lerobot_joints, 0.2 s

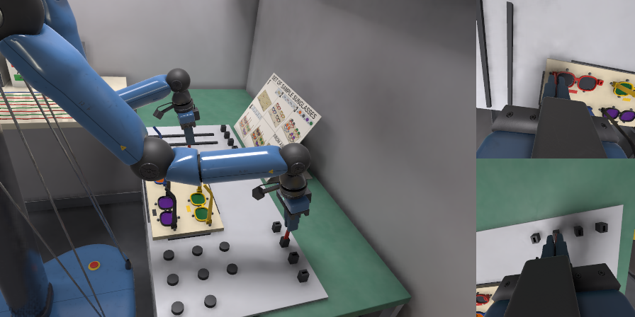R joints 12 33 67 3 -89 -12, 660 -334 893, 21 0 -98, 0 -100 0, 7. L joints -18 3 115 -3 -106 17, 464 104 910, 21 -1 -98, 0 -100 1, 7. Torso joints 708. Base. Camera 253 -875 1503, 32 78 -54, 95 -30 13
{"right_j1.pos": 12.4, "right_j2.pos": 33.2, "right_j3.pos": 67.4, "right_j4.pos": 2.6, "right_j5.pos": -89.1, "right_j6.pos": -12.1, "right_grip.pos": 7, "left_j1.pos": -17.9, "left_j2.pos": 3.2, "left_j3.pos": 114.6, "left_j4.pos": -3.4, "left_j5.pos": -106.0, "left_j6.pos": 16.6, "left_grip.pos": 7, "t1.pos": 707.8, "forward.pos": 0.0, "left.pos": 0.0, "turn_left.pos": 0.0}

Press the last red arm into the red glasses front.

{"right_j1.pos": 12.3, "right_j2.pos": 33.3, "right_j3.pos": 71.2, "right_j4.pos": 2.6, "right_j5.pos": -92.8, "right_j6.pos": -11.8, "right_grip.pos": 0, "left_j1.pos": -18.2, "left_j2.pos": 3.3, "left_j3.pos": 114.7, "left_j4.pos": -3.8, "left_j5.pos": -106.5, "left_j6.pos": 16.6, "left_grip.pos": 32, "t1.pos": 707.2, "forward.pos": 0.1, "left.pos": 0.1, "turn_left.pos": 0.0}
